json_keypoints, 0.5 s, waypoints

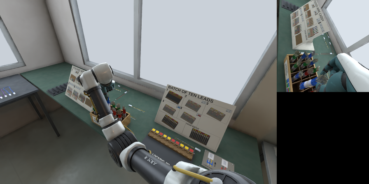R 623 -289 1065, -1 -3 -100, 89 -45 0, 10, tips 15 30 124, 15 64 125, 7 45 63, -10 43 56, -21 40 52. Base. Head -40 32. Camera 79 -61 1470, 63 -55 -55, -64 -76 2
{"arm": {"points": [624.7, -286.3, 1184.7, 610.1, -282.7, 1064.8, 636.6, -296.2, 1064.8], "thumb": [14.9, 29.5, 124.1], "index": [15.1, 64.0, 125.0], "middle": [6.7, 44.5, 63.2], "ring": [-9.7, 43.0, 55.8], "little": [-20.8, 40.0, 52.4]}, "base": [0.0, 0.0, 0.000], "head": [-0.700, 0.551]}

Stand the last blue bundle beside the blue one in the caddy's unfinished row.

{"arm": {"points": [622.6, -289.5, 1084.8, 614.4, -284.9, 964.7, 632.2, -294.0, 964.9], "thumb": [16.1, 45.6, 119.0], "index": [17.9, 48.1, 119.4], "ring": [-9.8, 43.1, 55.3], "little": [-20.2, 40.0, 52.8]}, "base": [-0.7, 0.1, 0.000], "head": [-0.698, 0.551]}
